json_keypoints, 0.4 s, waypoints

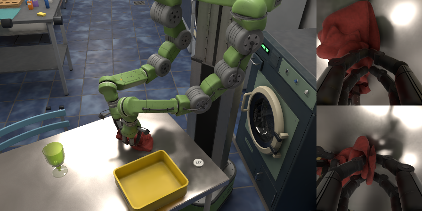R 418 -185 32, -5 27 -96, -35 -91 -24, 3, tips 18 -7 148, 18 12 147, -18 8 148, -18 -9 148. L 449 -97 32, -13 -12 -98, 96 22 -16, 0, tips 18 3 148, 18 -7 148, -18 -8 149, -18 8 149. Base. Camera 1125 638 1016, -60 -51 -61, -65 76 0
{"right": {"points": [424.3, -217.7, 147.7, 421.6, -174.6, 35.1, 413.8, -195.1, 29.7], "thumb": [17.7, -6.6, 147.8], "index": [18.4, 11.9, 147.3], "middle": [-18.4, 8.0, 147.6], "ring": [-18.4, -8.7, 147.9]}, "left": {"points": [465.3, -82.4, 149.8, 458.9, -95.1, 30.2, 439.6, -99.4, 33.3], "thumb": [18.2, 3.5, 147.5], "index": [18.4, -7.4, 148.2], "middle": [-18.4, -8.0, 148.8], "ring": [-18.4, 7.8, 148.8]}, "base": [0.0, 0.0, 0.000]}

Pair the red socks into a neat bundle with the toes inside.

{"right": {"points": [423.6, -217.3, 148.1, 420.5, -175.3, 35.3, 413.6, -193.5, 30.5], "thumb": [18.2, 26.5, 125.2], "index": [18.4, -32.7, 116.6], "middle": [-18.4, -34.9, 115.6], "ring": [-18.4, 34.9, 114.5]}, "left": {"points": [424.4, -56.4, 166.1, 432.4, -71.2, 46.9, 416.3, -83.1, 49.0], "thumb": [18.2, -28.5, 125.5], "index": [18.4, 36.6, 114.2], "middle": [-18.4, 37.0, 113.8], "ring": [-18.4, -37.2, 113.8]}}
